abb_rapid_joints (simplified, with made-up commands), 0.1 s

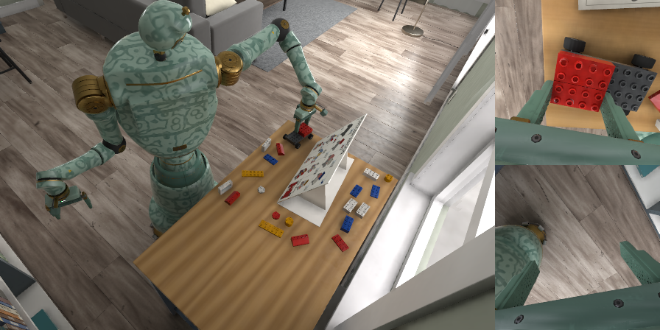R joints -5 -3 56 121 140 139 74, 194 -473 680, 1 0 -100, 5 -100 0, 110. L joints 77 121 -105 112 -108 61 -8, 184 592 792, 0 0 -100, 32 -95 0, 62. Torso joints 248. Base. Camera 996 -115 1741, -56 29 -78, 40 91 6
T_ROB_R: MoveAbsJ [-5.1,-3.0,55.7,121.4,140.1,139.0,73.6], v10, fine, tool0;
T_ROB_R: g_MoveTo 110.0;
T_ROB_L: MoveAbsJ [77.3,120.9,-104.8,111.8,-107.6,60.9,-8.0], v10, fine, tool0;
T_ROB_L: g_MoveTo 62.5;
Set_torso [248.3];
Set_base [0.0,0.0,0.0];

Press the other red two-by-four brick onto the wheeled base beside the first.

T_ROB_R: MoveAbsJ [-5.3,-3.0,55.4,121.9,139.8,139.4,73.7], v20, fine, tool0;
T_ROB_L: MoveAbsJ [77.8,119.9,-106.7,111.0,-107.5,59.4,-7.4], v80, fine, tool0;
T_ROB_L: g_MoveTo 52.3;
